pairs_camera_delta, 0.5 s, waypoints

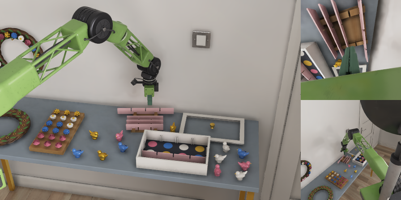R -2 27 2180, 2 83 56, 2 -56 83, 0. Base. Camera 1339, -2 -83 -56

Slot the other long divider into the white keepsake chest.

position x=-18 y=-11 z=+38 rotation rx=+0.0 ry=+0.4 rz=+0.2 grip=+24 | base forward=+0 left=+0 turn_left=+0.0
